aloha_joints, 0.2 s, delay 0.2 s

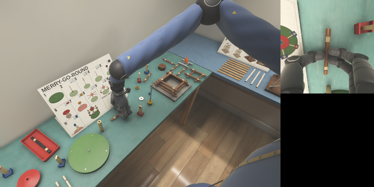R joints 110 -10 -125 84 -54 23 -8, 743 242 9, 0 0 -100, -98 -21 0, 7, tips 0 -17 159, 15 13 160, -15 13 160. Torso joints 569. Base. Camera 206 468 783, 57 -39 -72, -55 -84 1
[1.918, -0.167, -2.184, 1.460, -0.937, 0.407, -0.133, 0.05, 0.000, -0.017, 0.159, 0.015, 0.013, 0.160, -0.015, 0.013, 0.160, 0.569, 0.000, 0.000, 0.000]

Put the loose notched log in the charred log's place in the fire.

[1.919, -0.167, -2.184, 1.460, -0.937, 0.406, -0.133, 0.00, 0.000, -0.013, 0.156, 0.015, 0.009, 0.158, -0.015, 0.009, 0.158, 0.569, 0.000, 0.000, 0.000]
